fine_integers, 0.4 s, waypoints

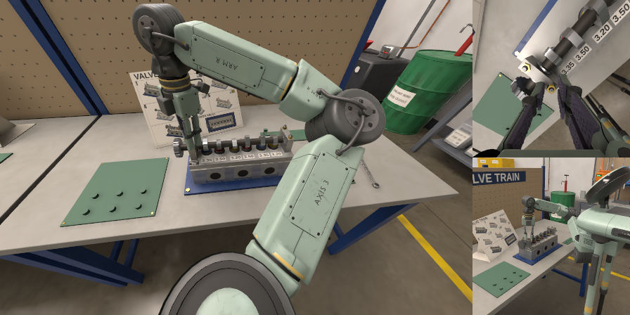R 608 77 177, 0 0 -100, -75 -66 0, 21. Base. Head -7 45. Camera 237 -10 459, 70 -9 -70, -12 -99 0
60759,7716,17723,-28577,12993,-20,2147,0,0,0,-1218,7813

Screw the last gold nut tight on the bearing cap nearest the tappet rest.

60836,7907,17672,-31398,-1998,-36,2150,-10,-4,0,-1207,7806
